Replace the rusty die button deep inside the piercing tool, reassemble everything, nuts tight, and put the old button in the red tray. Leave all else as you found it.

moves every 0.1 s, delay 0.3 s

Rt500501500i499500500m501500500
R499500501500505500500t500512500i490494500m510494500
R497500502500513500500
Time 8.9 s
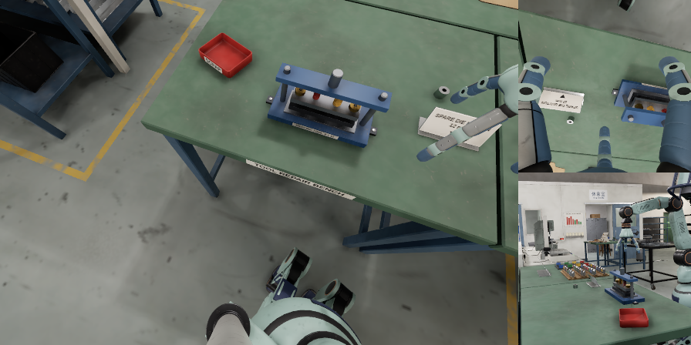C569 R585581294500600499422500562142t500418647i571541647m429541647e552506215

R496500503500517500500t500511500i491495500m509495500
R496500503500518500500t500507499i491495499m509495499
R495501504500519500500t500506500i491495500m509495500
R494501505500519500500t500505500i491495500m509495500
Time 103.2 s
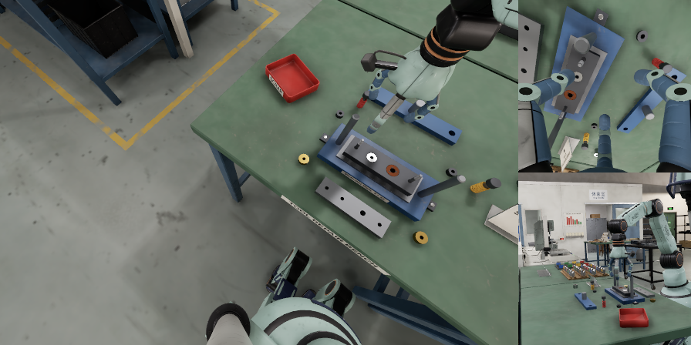C569 R571603320499600500567501574086t500449647i544526647m456526647e556514238

R504532492500496500500
R501520498
hold
R500501500
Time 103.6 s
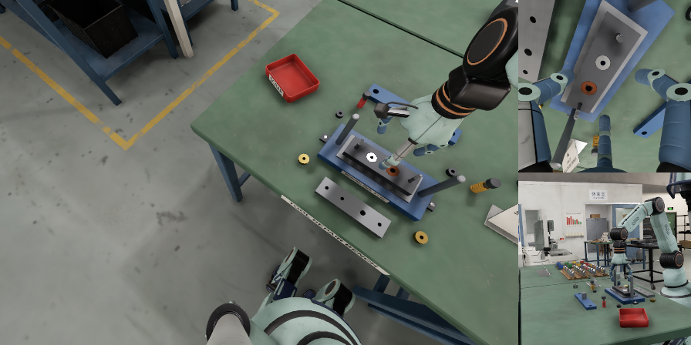C569 R578616306500600499563501578087t500448647i545526647m455526647e557512232

R500500500
R500501500
R500509501
R499516501t500506500i495497500m505497500
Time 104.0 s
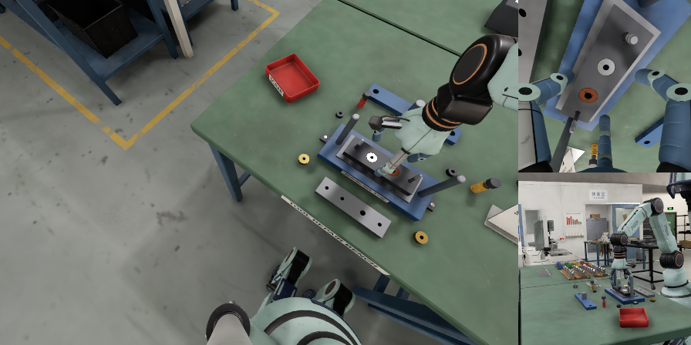C569 R578621305499600499561501579087t500448647i545526647m455526647e558513234

R499515501t500512500i490494500m510494500
R500510500t500512500i490494500m510494500
R500505500499500500500t500499500i490494500m510494500
R501503501498500501500t500506499i494496499m506496499
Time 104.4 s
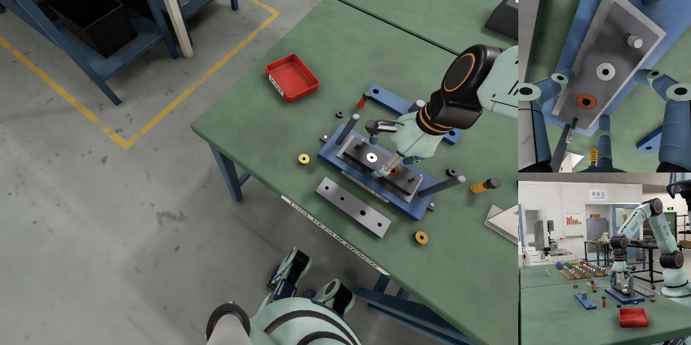C569 R578625306500600499561501579083t500451647i543525647m457525647e558514236

R501503501497500503500t500520495i480487493m520487493
R501503500495500504500t500535489i468480485m531480485
R501504501494500504500t500538487i467478483m532479483
R501504501494500504500t500542484i474476484m526476484
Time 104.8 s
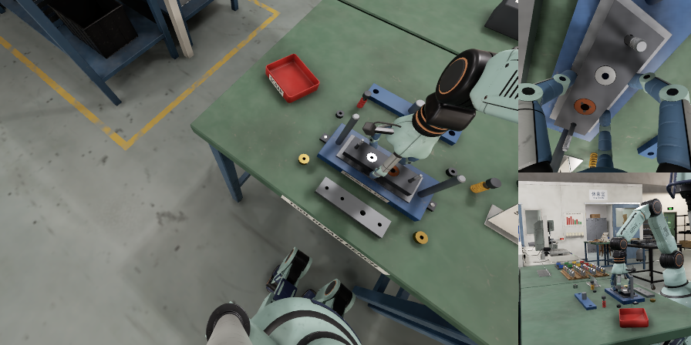C569 R578627306497600496561504579066t500453647i533521646m468520646e559515238

R501503501496500504500t500540486i486475490m515475489
R500503501497500503500i492474492m509474491
R500503500499500501500i493474492m508474491
R500501500501500499500i494473492m507473492
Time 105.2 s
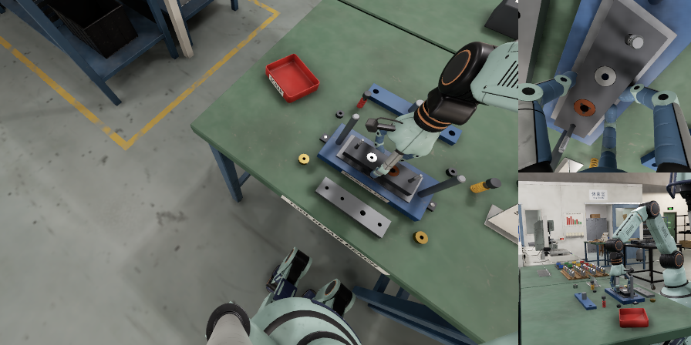C569 R578628306492599489561513578047t500454647i514519641m485519641e561518242

R499497499503500497500i495473492m506473492
R499492499504500497500i497472493m505472492
R500486499503500498500
R500480500i499471492m503471491
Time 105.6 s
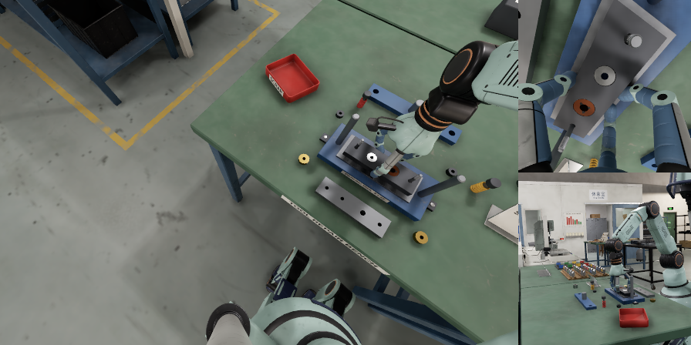C569 R578628306493599490561512578047t500453647i514519642m485519642e561518243

R500475500i499470491m502470491
R500469500
R500466500t500541485i501470491m500470491
R499470499
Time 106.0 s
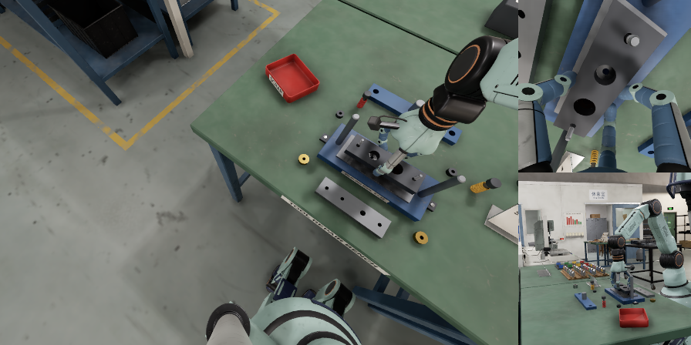C569 R578622305496600494561507579047t500453647i515518643m485518643e559514237

R499481500
R500491500t500541486i480480484m520480484
hold
hold
